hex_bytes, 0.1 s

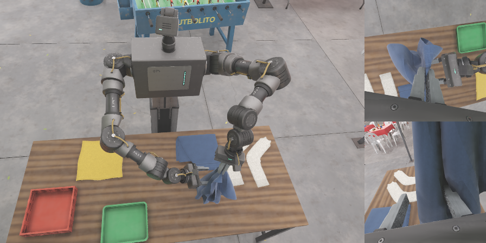R 213 1096 441, 89 41 20, 22 0 -98, 63. L 238 920 394, -15 96 -23, -96 -9 26, 5. Base. Camera 2239, 6 82 57, 100 -8 0

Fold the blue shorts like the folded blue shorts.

8008008008008008006DA800800800800800800FAE800800800
